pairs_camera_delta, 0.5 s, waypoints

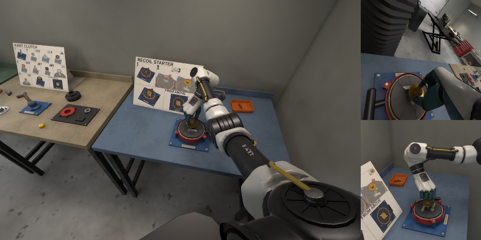R 60 9 805, 1 69 72, -78 45 -43, 9, tips 17 30 124, 16 64 126, 6 45 63, -10 43 56, -22 42 50. Base. Camera 690, 0 -69 -72

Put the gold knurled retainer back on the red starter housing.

position x=+0 y=+7 z=+8 grip=-9 thumb thumb_x=+0 thumb_y=+14 thumb_z=-4 index index_x=+2 index_y=-13 index_z=-4 middle middle_x=+0 middle_y=+0 middle_z=+0 ring ring_x=+0 ring_y=+0 ring_z=+0 little little_x=+0 little_y=+0 little_z=+0 | base forward=+0 left=+0 turn_left=+0.0
